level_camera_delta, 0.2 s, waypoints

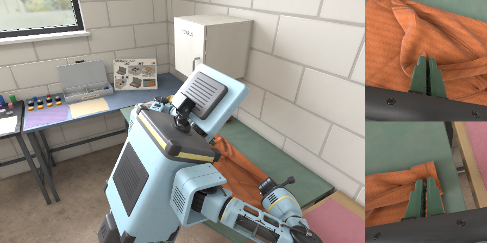R 488 909 774, 63 70 35, 48 0 -87, 5. L 182 889 1190, 53 80 28, 47 0 -88, 3. Base. Camera 950, -1 52 85, 100 1 0

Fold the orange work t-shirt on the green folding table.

R492505497500500500501 L484503490500500500497 B499500500
